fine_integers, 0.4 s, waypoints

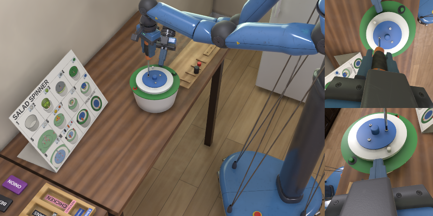R 558 -257 132, 27 78 -57, 95 -32 1, 0. L 616 -174 275, 2 -2 -100, -65 76 -3, 30. Base. Camera 651 1219 1458, -5 -67 -74, -100 6 0
55822,-25681,13212,-19374,-13989,-10220,0,61606,-17420,27529,-10773,29409,-451,2979,0,0,0

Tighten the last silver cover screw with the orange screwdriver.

55871,-25624,12614,-19435,-13982,-10103,22,61606,-17420,27129,3548,31096,-289,35,-10,4,1
